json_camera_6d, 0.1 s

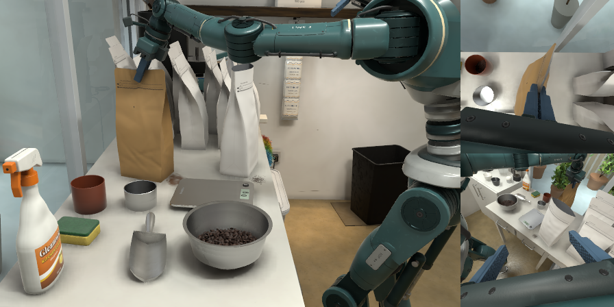R 361 -403 1217, -72 67 -20, -66 -55 51, 110. L -263 -221 1171, -45 79 42, 23 -36 91, 2. Camera 527, 2 -93 -36
{"right": {"position": [0.361, -0.403, 1.217], "rotation": [-0.231, -0.500, -0.835, -0.658, -0.552, 0.512], "gripper": 0.110}, "left": {"position": [-0.263, -0.221, 1.171], "rotation": [-0.864, -0.503, 0.023, 0.231, -0.356, 0.906], "gripper": 0.002}}

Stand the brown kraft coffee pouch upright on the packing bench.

{"right": {"position": [0.361, -0.404, 1.217], "rotation": [-0.230, -0.500, -0.835, -0.658, -0.552, 0.512], "gripper": 0.110}, "left": {"position": [-0.263, -0.221, 1.171], "rotation": [-0.864, -0.504, 0.022, 0.231, -0.356, 0.906], "gripper": 0.000}}
